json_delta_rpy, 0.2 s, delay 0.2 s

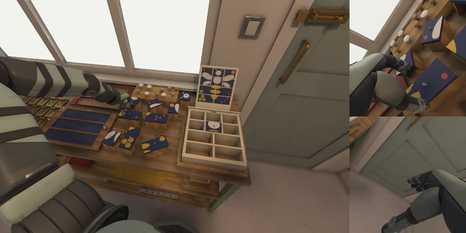R 429 -356 262, 0 0 -100, 100 0 0, 81, tips 13 -10 103, 18 89 104, 3 90 105, -11 90 102. L 475 464 111, -1 1 -100, -96 -29 1, 62, tips 13 -2 104, 20 -77 105, 6 -77 106, -9 -34 56. Base. Head 26 49. Camera 124 36 630, 59 29 -75, 44 -90 0

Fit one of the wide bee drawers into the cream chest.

{"left": {"position": {"x": 1.0, "y": -1.6, "z": -12.1}, "rotation": {"roll": 0.2, "pitch": -0.4, "yaw": -0.5}, "grip": 0.78}}
